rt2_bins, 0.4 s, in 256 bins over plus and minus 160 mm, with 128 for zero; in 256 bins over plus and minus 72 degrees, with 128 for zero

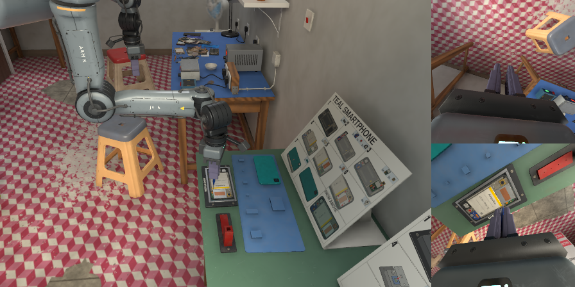R 212 -504 85, 0 0 -100, -93 -36 0, 7. L 455 70 192, -1 0 -100, 62 79 -1, 15. Base. Camera -405 -906 721, 68 44 -58, 56 -83 3

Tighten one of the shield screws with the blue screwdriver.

0 128 128 127 128 128 116 255 128 128 128 128 128 128 215 128 128 128
